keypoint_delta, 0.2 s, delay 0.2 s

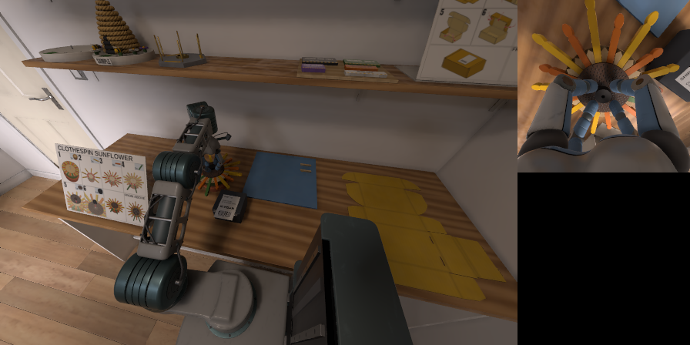R -222 544 612, 0 100 0, -40 0 -91, 36, tips 0 -28 157, 28 0 157, 0 28 157, -28 0 157. Base. Head -78 44. Camera 668, 0 69 72, 100 0 0

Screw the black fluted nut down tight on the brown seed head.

R500500500495500490504500510t500507500i492500500m500494500r506500500 B500500500 E500500
